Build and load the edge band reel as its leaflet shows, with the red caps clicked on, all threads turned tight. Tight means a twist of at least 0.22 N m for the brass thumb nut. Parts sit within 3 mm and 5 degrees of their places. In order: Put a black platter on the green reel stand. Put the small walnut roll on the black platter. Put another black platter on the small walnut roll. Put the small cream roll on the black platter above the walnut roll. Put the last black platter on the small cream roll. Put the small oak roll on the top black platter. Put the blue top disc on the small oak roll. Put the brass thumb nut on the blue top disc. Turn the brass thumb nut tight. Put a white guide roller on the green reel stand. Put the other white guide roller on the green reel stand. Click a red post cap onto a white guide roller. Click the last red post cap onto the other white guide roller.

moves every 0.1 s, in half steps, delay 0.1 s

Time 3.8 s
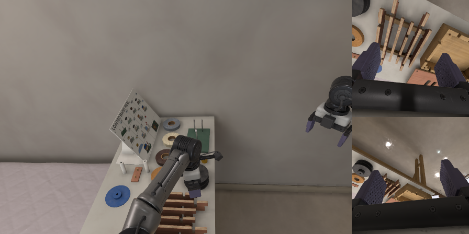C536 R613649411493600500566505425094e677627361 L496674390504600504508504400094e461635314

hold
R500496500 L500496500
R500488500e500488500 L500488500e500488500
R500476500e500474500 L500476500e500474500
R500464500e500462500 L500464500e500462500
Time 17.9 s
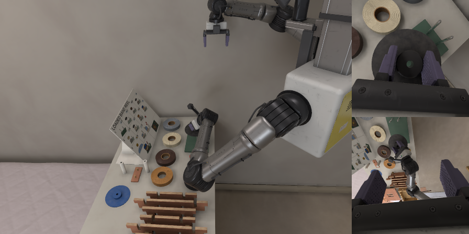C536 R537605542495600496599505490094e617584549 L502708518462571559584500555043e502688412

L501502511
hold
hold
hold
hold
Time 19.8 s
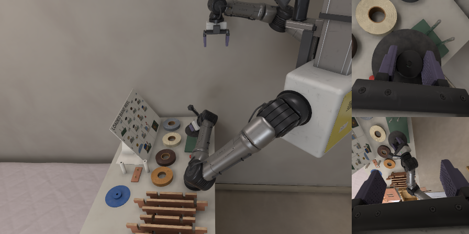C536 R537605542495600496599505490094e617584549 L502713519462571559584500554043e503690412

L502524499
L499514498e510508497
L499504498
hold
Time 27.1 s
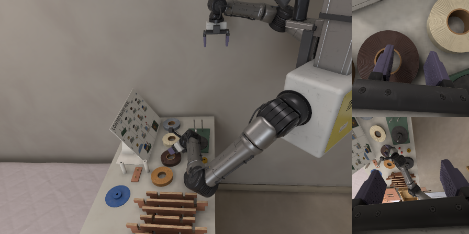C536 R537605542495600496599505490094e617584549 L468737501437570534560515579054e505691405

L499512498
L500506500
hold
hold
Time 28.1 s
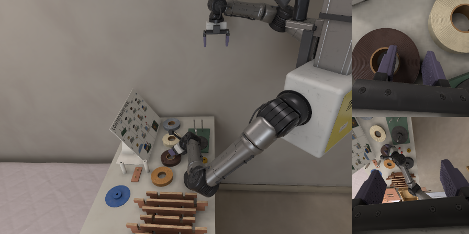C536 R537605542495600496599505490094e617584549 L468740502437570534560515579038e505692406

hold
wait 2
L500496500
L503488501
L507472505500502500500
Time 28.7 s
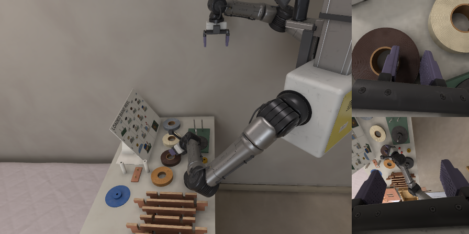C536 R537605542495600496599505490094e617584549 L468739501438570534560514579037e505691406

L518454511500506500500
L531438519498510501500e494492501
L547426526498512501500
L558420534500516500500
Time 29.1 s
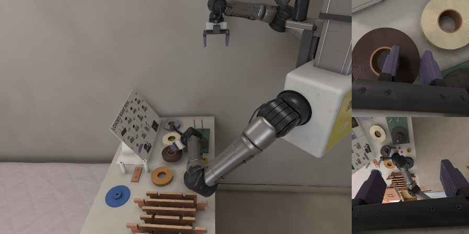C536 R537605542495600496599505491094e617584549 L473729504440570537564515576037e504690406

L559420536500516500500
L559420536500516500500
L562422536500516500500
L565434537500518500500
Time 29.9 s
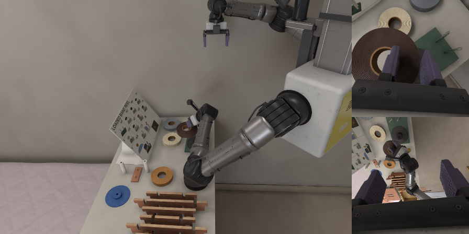C536 R537605542495600496599505490094e617584549 L501704520450570551580514558037e505690420

L547512526500510500500e521512525
L525508516500506500500
L510502506
hold
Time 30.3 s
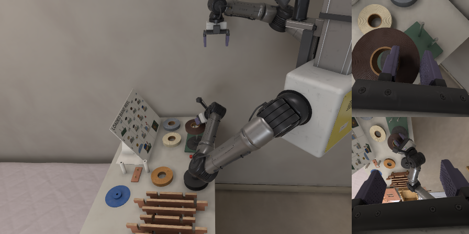C536 R537605542495600496599505490094e617584549 L511707525453570554583514554037e508692424

hold
L500498500498500501500
L500500500
L500500500
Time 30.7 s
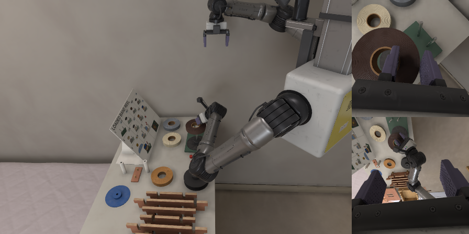C536 R537605542495600496599505490094e617584549 L511707525453570554583515553037e508692424

L499510498
L499528498
L500550500502500499500
L500564500
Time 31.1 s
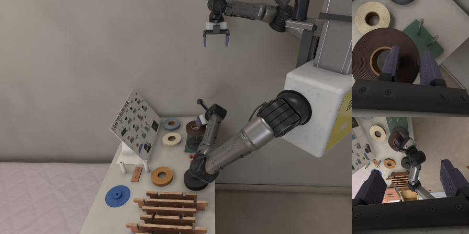C536 R537605542495600496599505490094e617584549 L511713525453570554583514554037e509693423

L499570498502500499500
L501572497502500499500
L502558499
L502538499
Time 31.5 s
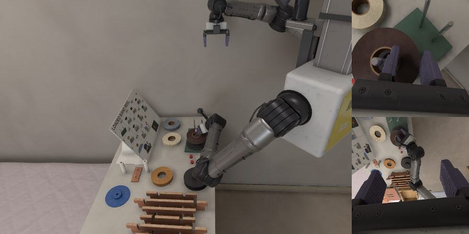C536 R537605542495600496599505490094e617584549 L511727525454570555583513554037e512696420

L500520500
L498516501
L500514500
L502512499
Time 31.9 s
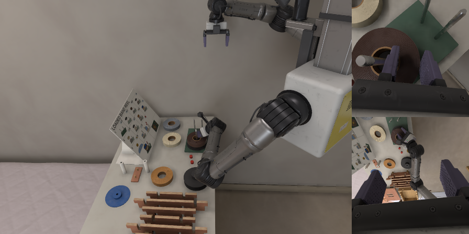C536 R537605542495600496599505490094e617584549 L511732525454570555583512554037e513697420

L500508500
hold
hold
hold
L500500500500500500510
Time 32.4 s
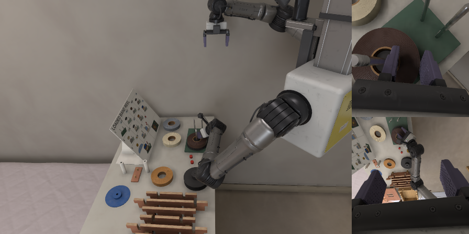C536 R537605542495600496599505490094e617584549 L511733525454570555583512554037e514697420

L500500500500500500508
hold
hold
hold
hold
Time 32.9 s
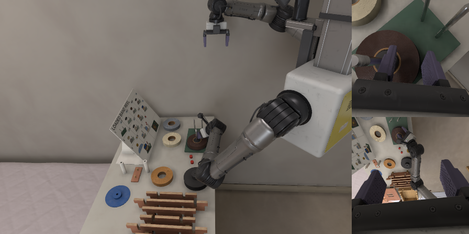C536 R537605542495600496599505490094e617584549 L511733525454570555583512554045e514697420

L501496497
L503488494
L511480482e500504484
L521472468
L525470463
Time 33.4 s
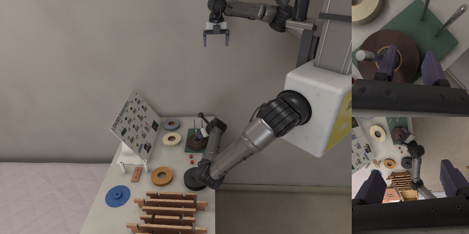C536 R537605542495600496599505490094e617584549 L512730522454570555583512554045e513698417

L519476469
L512486480
hold
hold
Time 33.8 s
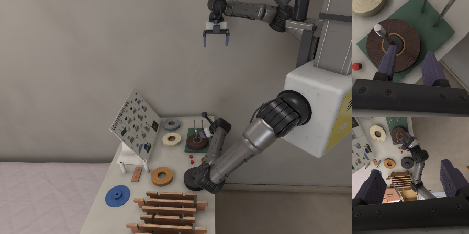C536 R537605542495600496599505490094e617584549 L516725516454570555583512554045e513698413

hold
hold
L497500486501498497523
L492498470501496497500
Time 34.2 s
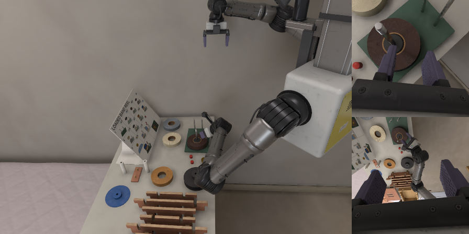C536 R537605542495600496599505490094e617584549 L516725516454570555583512554045e512697412

L485498444501492497500
L481498426500488496500
L478498412499486494500
L475496406501486493500
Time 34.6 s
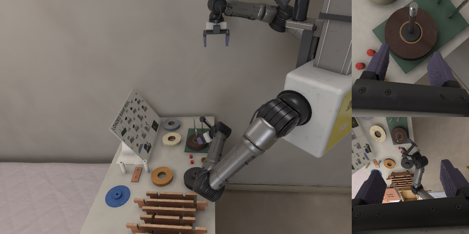C536 R537605542495600496599505490094e617584549 L512725501453572551579509561068e509695399

L474496402501486493500
L474496402499484494500e489462412
L475496404499484494500e490456414
L475496404501486493500e487446416
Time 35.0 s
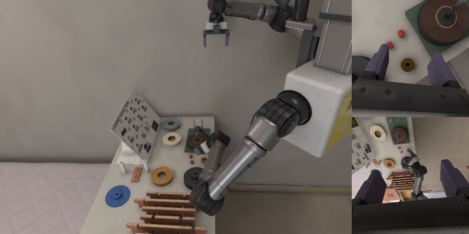C536 R537605542495600496599505490094e617584549 L507724480451574546572505569068e506686380

L473496403501486493500
L473496403499484494500
L477496410499486494500
L480498420501488493500
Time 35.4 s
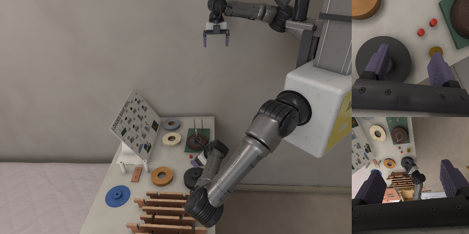C536 R537605542495600496599505491094e617584549 L501723460450577541565502576068e502671364

L483498438500490496500
L489498460499494498500
L496500481
L499500494500498500500
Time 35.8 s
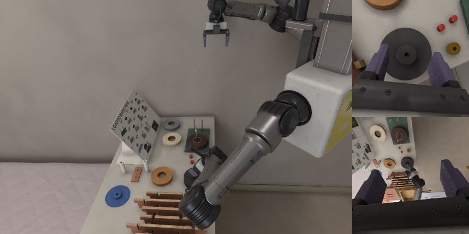C536 R537605542495600496599505490094e617584549 L499722450450578538561500579068e500660358

hold
hold
L496512505
L491524508
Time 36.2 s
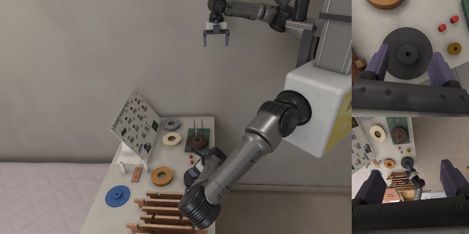C536 R537605542495600496599505490094e617584549 L498723450450578538560500580068e500661358

L485538511
L484544512
L489540509
L496530505
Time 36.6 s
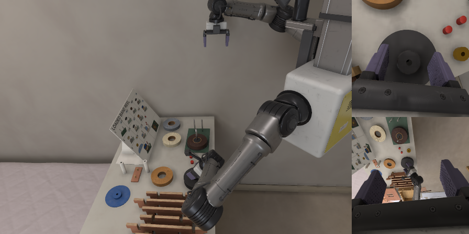C536 R537605542495600496599505490094e617584549 L495731452450578538560500580068e502667360

L498520501
L500512500
L500506500
hold
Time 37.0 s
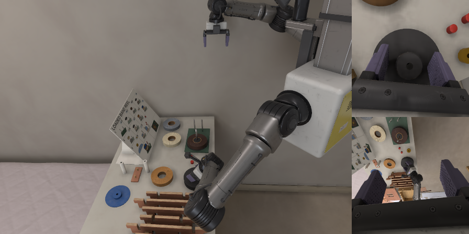C536 R537605542495600496599505490094e617584549 L495735453450578538560500580068e503669360

hold
hold
L500500500500500500461
hold
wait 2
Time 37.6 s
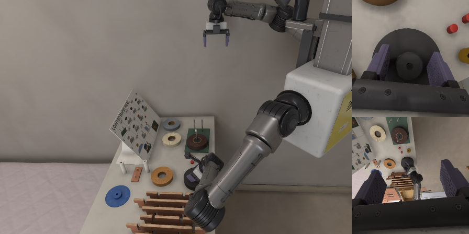C536 R537605542495600496599505490094e617584549 L495735453450578538560500580057e503669360

hold
hold
hold
hold
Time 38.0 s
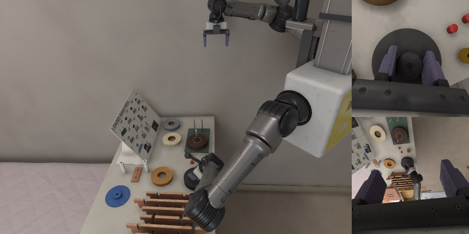C536 R537605542495600496599505490094e617584549 L495735453450578538560500580043e503669360

L500496500
L499490503
L500476512500502500500
L502462529500504500500
L505450550499508498500
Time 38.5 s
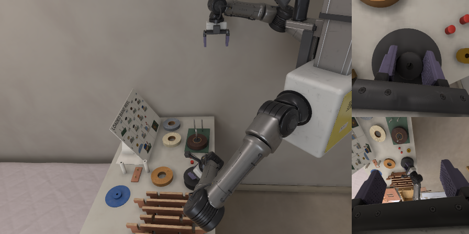C536 R537605542495600496599505490094e617584549 L495732453450578538561500579043e503668361

L507446569499512498500
L508442583500514500500
L508440587500514500500
L509440589502514499500
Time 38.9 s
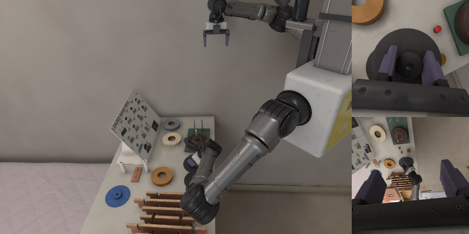C536 R537605542495600496599505490094e617584549 L497720469454578542568500574043e499673373

L509440589502514499500
L509446589500514500500
L508456592500514500500e497532589
L507474595500514500500e504534592
